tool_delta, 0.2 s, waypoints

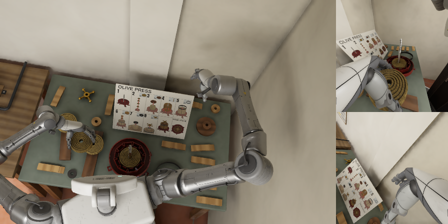R 280 1250 717, 0 100 0, -31 0 95, 104, tips 9 -10 133, 25 112 135, 7 113 135, -11 113 131. L -255 1570 547, 21 83 -51, -92 0 -39, 104, tips 9 9 133, 26 -109 134, 6 -114 134, -11 -113 132. Base. Camera 1769, 10 90 43, 99 -11 0

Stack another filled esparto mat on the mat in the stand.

R500500500500500500500t500500500 L537463485506500493486t496475501i496527502m501523500r502508502
